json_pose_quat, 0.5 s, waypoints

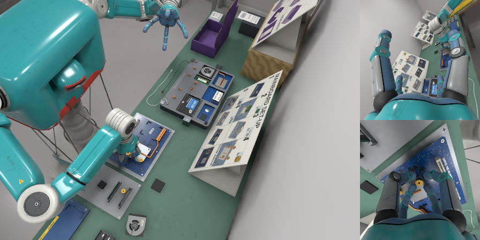R 396 -135 36, -1 0 -100, -12 99 0, 26, tips 0 -20 123, 19 0 123, 0 20 123, -20 0 123. L 380 231 315, 31 -95 -7, -95 -31 5, 126, tips 0 73 123, 73 0 123, 0 -73 123, -73 0 123. Base. Camera 662 -440 866, -14 53 -84, 92 37 8
{"right": {"position": [0.396, -0.135, 0.036], "rotation": [0.005, 0.063, -0.998, 0.000], "gripper": 0.026, "thumb": [0.000, -0.020, 0.123], "index": [0.019, 0.000, 0.123], "middle": [0.000, 0.020, 0.123], "ring": [-0.020, 0.000, 0.123]}, "left": {"position": [0.380, 0.231, 0.315], "rotation": [0.413, 0.602, -0.416, 0.543], "gripper": 0.126, "thumb": [0.000, 0.073, 0.123], "index": [0.073, 0.000, 0.123], "middle": [0.000, -0.073, 0.123], "ring": [-0.073, 0.000, 0.123]}, "base": [0.000, 0.000, 0.000]}

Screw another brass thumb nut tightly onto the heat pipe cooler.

{"right": {"position": [0.396, -0.135, 0.042], "rotation": [0.003, 0.324, -0.946, -0.004], "gripper": 0.027, "index": [0.020, 0.000, 0.123], "middle": [0.000, 0.021, 0.123]}, "left": {"position": [0.381, 0.231, 0.314]}, "base": [0.001, 0.000, 0.000]}
